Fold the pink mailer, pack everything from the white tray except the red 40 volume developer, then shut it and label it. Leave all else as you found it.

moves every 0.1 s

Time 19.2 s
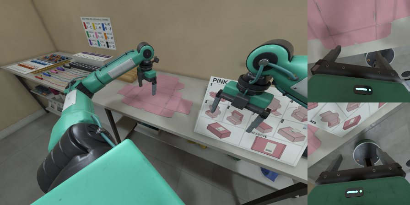C540 R567581313500600499567499426110e621552243 L488598386499600499568500426110e409580356 E548540

R500499498 L500499498
E490501
E466505
E433511
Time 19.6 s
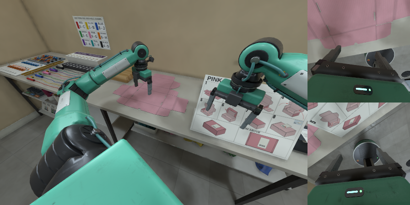C540 R563581316500600499570499428110e620552248 L482598385499600499570500429110e404580352 E546540

E400516
R500499499 E378519
E370520
E380518
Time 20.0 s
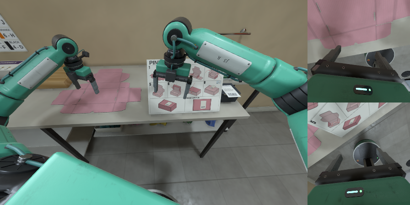C545 R508579336500600499596499473110e592550306 L403595355500600499597500474110e352578288 E515545

E405515
E441509
hold
hold
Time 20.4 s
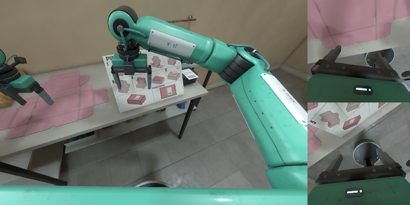C547 R479577335501600500600499499110e567549328 L372594326500600499600500500110e340577248 E500547

hold
hold
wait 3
B501505503
B502513508
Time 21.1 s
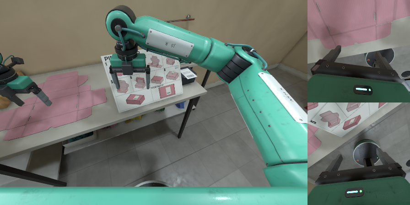C547 R478577335501600500600499500110e565549329 L372594325500600499600500501110e340577246 E500547

B504523514
L497501499 B505533520
L498500499 B506542525
B506549529
